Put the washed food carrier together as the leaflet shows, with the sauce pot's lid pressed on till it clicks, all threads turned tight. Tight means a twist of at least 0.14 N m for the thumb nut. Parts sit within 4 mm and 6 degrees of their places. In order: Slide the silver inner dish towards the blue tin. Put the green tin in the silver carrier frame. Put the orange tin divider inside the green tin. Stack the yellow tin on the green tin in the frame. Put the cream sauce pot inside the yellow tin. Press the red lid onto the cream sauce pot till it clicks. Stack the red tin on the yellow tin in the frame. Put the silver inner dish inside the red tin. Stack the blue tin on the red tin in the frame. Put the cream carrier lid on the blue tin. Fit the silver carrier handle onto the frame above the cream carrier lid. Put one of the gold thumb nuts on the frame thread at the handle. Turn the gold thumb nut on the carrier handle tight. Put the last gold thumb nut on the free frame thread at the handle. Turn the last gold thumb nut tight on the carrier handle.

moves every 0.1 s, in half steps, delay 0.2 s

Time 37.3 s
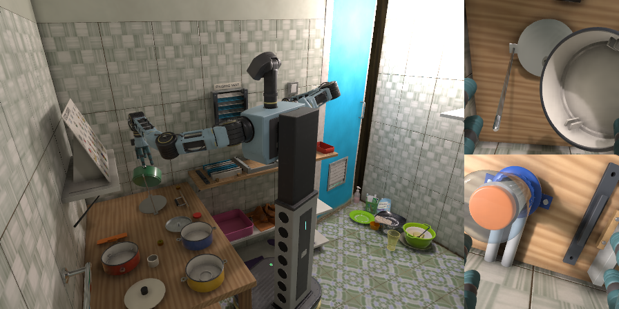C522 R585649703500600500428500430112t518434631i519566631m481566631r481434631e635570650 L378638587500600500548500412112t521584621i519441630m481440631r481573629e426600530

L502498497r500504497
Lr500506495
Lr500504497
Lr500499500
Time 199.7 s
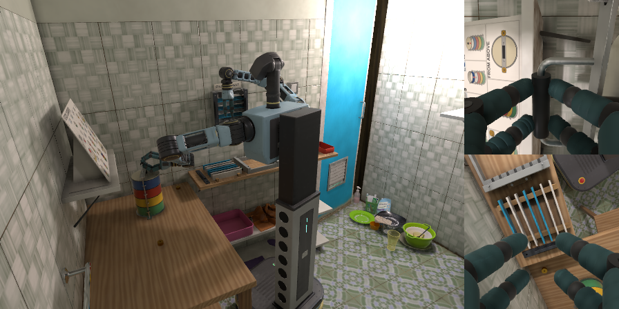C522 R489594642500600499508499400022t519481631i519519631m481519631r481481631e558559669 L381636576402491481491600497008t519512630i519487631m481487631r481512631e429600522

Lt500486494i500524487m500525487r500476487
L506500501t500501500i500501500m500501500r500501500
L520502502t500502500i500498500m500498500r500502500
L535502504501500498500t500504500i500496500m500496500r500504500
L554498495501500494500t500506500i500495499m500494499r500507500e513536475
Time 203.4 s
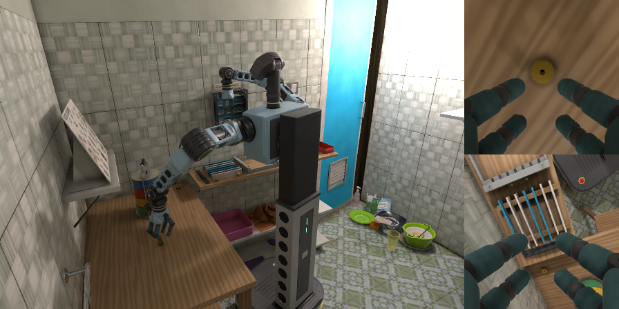C522 R489594642500600499508499400022t519481631i519519631m481519631r481481631e558559669 L413691501494600505558500581026t519521631i519478631m481479631r481521631e466581476

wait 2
L502518501t500504500i500496500m500496500r500504500
L501536503498502499500
L501548503m500497500
L501546503
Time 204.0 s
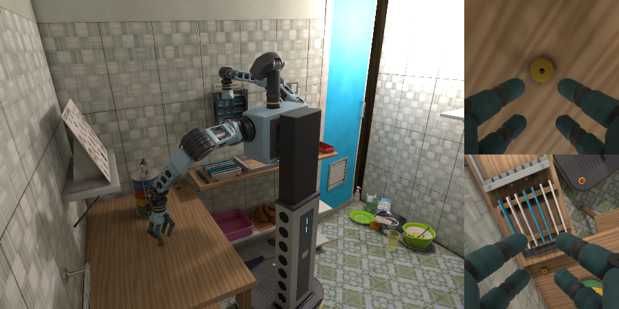C522 R489594642500600499508499400022t519481631i519519631m481519631r481481631e558559669 L413692501494600505558500582029t519523631i519477631m481477631r481522631e464582477

L500540500
L502532501
L503520499
hold
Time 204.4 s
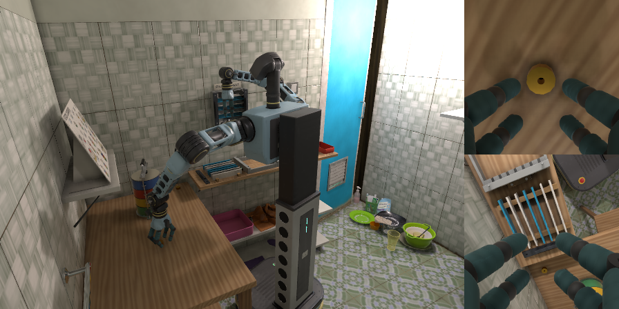C522 R489594642500600499508499400022t519481631i519519631m481519631r481481631e558559669 L413699501495600504559500581034t519525631i519475631m481475631r481525631e460584479

hold
hold
hold
Lt500495500i500504500m500505500r500495500
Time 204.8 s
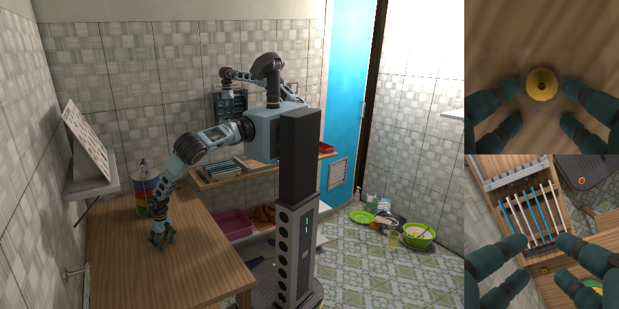C522 R489594642500600499508499400022t519481631i519519631m481519631r481481631e558559669 L413702501494600504559500581034t519525631i519475631m481475631r481525631e458585480

hold
Lt500495500i500504500m500505500r500495500
Lt500496500i500504500m500504500r500496500
Li500504500m500503500r500497500
Lt500495498i500507498m500508497r500492497
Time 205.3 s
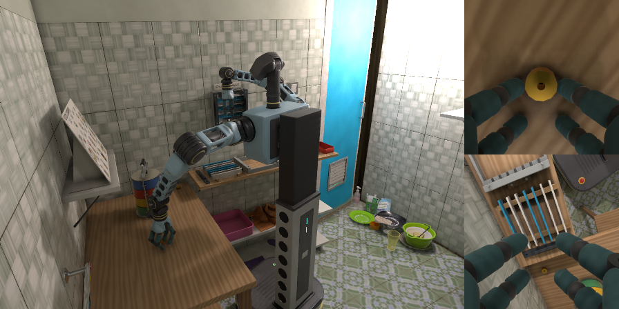C522 R489594642500600499508499400022t519481631i519519631m481519631r481481631e558559669 L413702501494600504559500581025t519519631i519479631m481480631r481520631e458585480

Lt500484493i500524490m500523489r500477489
Lt500476488i500535480m500534480r500466480
L502492501t500480491i500532484m500524487r500476487
L502480501t500482493i500529487m500515493r500485493
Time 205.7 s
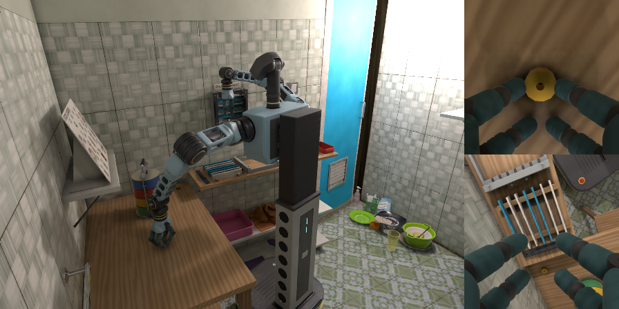C522 R489594642500600499508499400022t519481631i519519631m481519631r481481631e558559669 L413702501494600504559500581020t519517630i519480631m481493626r481507626e458585480

L503460511502498501500t500484494i500526488m500512494r500488494
L504434528502494501500t500486495i500524490m500511495r500489495
L508414549500490500500t500488496i500521492m500508497r500492497e539474482
L508400568500488500500t500489497i500518494m500505498r500495498
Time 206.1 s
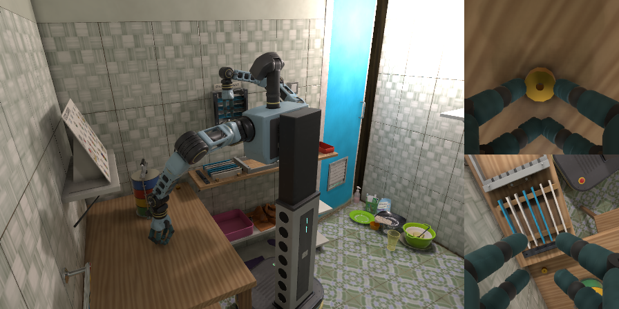C522 R489594642500600499508499400022t519481631i519519631m481519631r481481631e558559669 L413697502494600504558500582020t519517630i519480630m481494626r481505626e461583478

L505394580500486500500t500491498i500516495m500503499r500497499
L504392586500484500500t500493498i500513496m500501500r500499500
L500392589500484500500t500495498i500510497m500497501r500503501
L494392587500484500500t500496499i500507498m500495502r500505502
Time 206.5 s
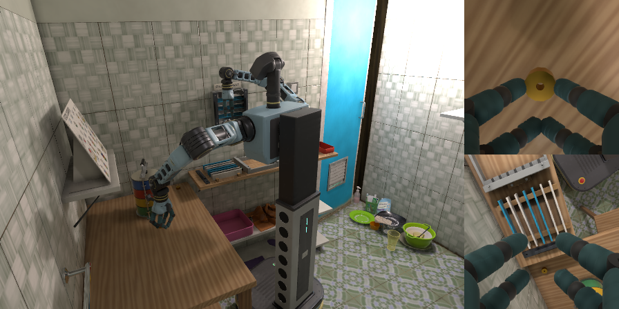C522 R489594642500600499508499400022t519481631i519519631m481519631r481481631e558559669 L414681514494600504552500586021t519517631i519480631m481493627r481506627e466579476

L486390585502482501500t500497500i500505499m500494502r500506502
L477390584502482501500t500498500i500504499m500494502r500506502e479512508
L467392583502482501500i500503499e467518513
L455392578500484500500t500498499m500496501r500504501e449526523
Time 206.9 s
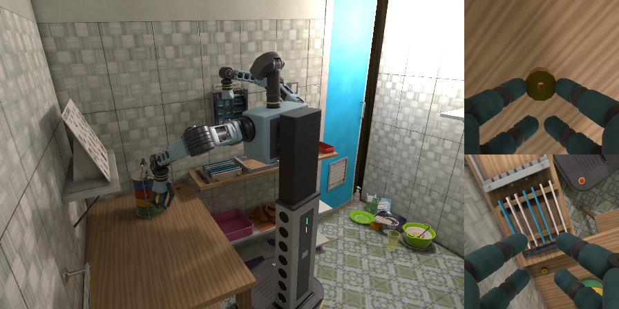C522 R489594642500600500508499400022t519481631i519519631m481519631r481481631e558559669 L412664528493600503543500590023t519518632i519480631m481488629r481512629e466578477

L446394575500482500500i500503499
L437396570500482500500i500502499
L433398569502482501500t500496498i500506498m500502499r500498499
L429398567502484501500t500493498i500511497m500507498r500493498
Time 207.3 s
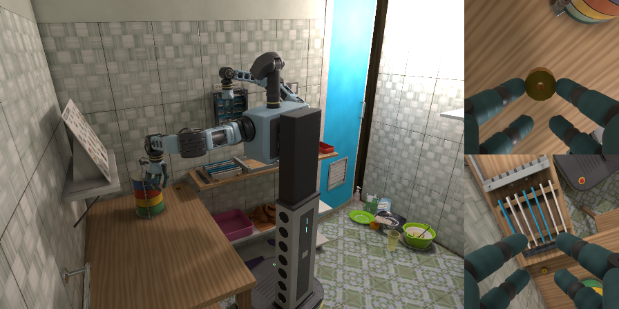C522 R489594642500600500508500400022t519481631i519519631m481519631r481481631e558559669 L404647539493600502535501594023t519518631i519479631m481485630r481515630e457582481

L434412563502484501500t500491497i500516495m500512496r500488496
L443436559502484501500t500489496i500519493m500513494r500487494
L462470545500488500500t500490497i500516495m500507497r500493497
L484502527t500493498i500512496m500500499r500500499
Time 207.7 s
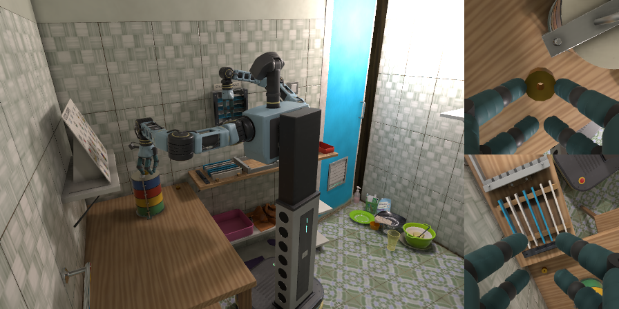C522 R489594642500600500508500400022t519481631i519519631m481519631r481481631e558559669 L394634548492600502527500596021t519518631i519480631m481492628r481508628e449585487

L500516512t500495498i500509497m500497501r500503501
L508516502t500496499i500507498m500495502r500505502
Lt500497499i500506498m500495502r500505502
Lt500495499i500508498m500498501r500502501
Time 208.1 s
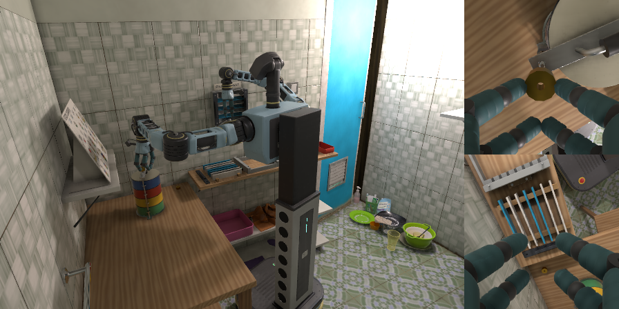C522 R489594642500600499508499400022t519481631i519519631m481519631r481481631e558559669 L390634553493600502523500597022t519518631i519480631m481491628r481509628e443588493

Lt500494498i500510497m500502499r500498499
L502498501t500493498i500511497m500504499r500496499
Li500510497m500503499r500497499
L500498500t500494498m500501500r500499500
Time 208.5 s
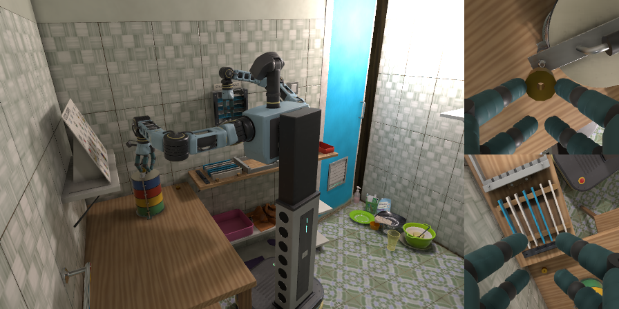C522 R489594642500600499508499400022t519481631i519519631m481519631r481481631e558559669 L391635553492600502523500597022t519518631i519480631m481491628r481509628e443588493

L499500502502500501500t500495499i500508498m500498501r500502501
L496502502t500496499i500507498m500496501r500504501
L493502503t500497499i500505498m500496501r500505501
L491504504501500503500i500504499m500495502r500505502
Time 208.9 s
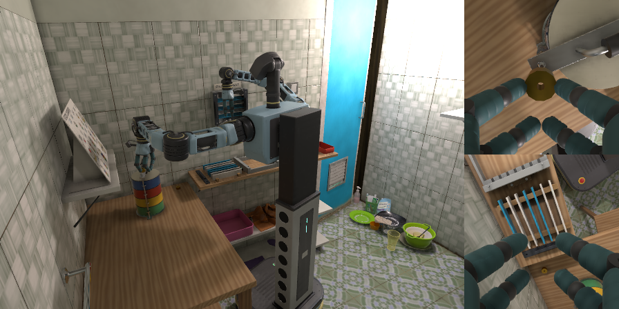C522 R489594642500600499508499400022t519481631i519519631m481519631r481481631e558559669 L390635553492600502523500597022t519518631i519480631m481490628r481509628e443588493

L491504504502500504500i500505499m500498501r500502501
L493506503t500494498i500509497m500502499r500497499
L497508501t500493498i500512496m500506498r500494498
L500510500
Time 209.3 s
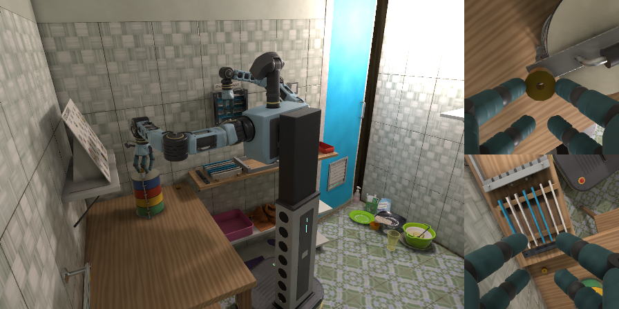C522 R489594642500600499508499400022t519481631i519519631m481519631r481481631e558559669 L388636554491600503523499597022t519518631i519479631m481487630r481513630e442588494

L503510499t500493498i500512496
L503512499i500511497m500501500
L503512499t500495499i500509498m500498501r500502501
L503512499t500496499i500507498m500496501r500504501
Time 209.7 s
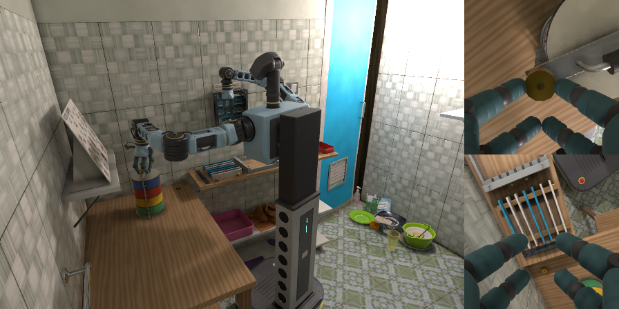C522 R489594642500600499508499400022t519481631i519519631m481519631r481481631e558559669 L388638554491600503523499597021t519518631i519480631m481492628r481508628e442588494

L504512500t500497500i500505499m500495502r500505502
L504512500t500498500i500504499m500495502r500505502
L504512500m500496501r500504501
L503510499i500503499m500497501r500503501
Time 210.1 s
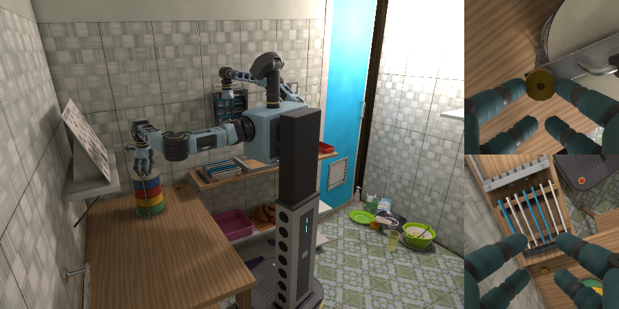C522 R489594642500600499508499400022t519481631i519519631m481519631r481481631e558559669 L388640554491600503523499597023t519518632i519480631m481488630r481512630e442588494

L503508499t500498499m500497500
Li500502499r500502500
Lr500502500
Lt500497499i500505499m500502500r500499500
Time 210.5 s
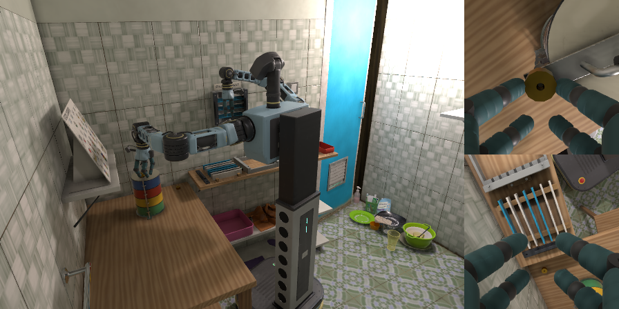C522 R490594642500600499508499400022t519481631i519519631m481519631r481481631e558559669 L388642554491600503523499597023t519518631i519479631m481485630r481515630e443588494

Lt500494498i500511497m500507498r500493498
Lt500490497i500516495m500513496r500487496
Lt500489496i500518494m500513495r500487495
L503500499500502500500t500487496i500519493m500511495r500489495
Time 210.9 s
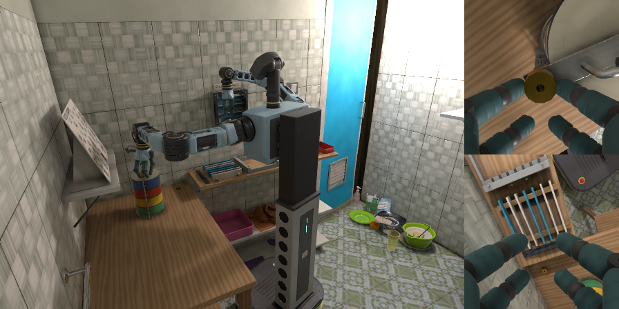C522 R489594642500600499508499400022t519481631i519519631m481519631r481481631e558559669 L388642554491600503523499597021t519518631i519480631m481490629r481510629e443588494

L503500499500508500500t500489496i500517494m500505497r500495497
L501498494500536500500t500491497i500514495m500502499r500498499
L497498486500582500500t500493498i500512496m500499500r500501500
L492500481500624500500t500494498i500511497
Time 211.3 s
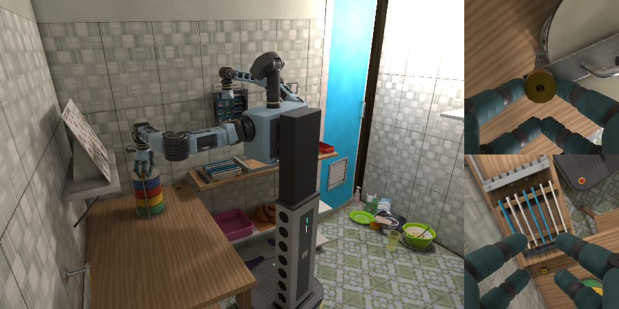C522 R489594642500600499508499400022t519481631i519519631m481519631r481481631e558559669 L388642554491600504526499597021t519517631i519480631m481494627r481506627e443588494

L486500480500650500500i500510497m500499500r500501500
L483500482500658500500
L477498488500662500500t500493498i500512496m500501500r500499500
L475500494500662500500t500492497i500513495m500502499r500497499
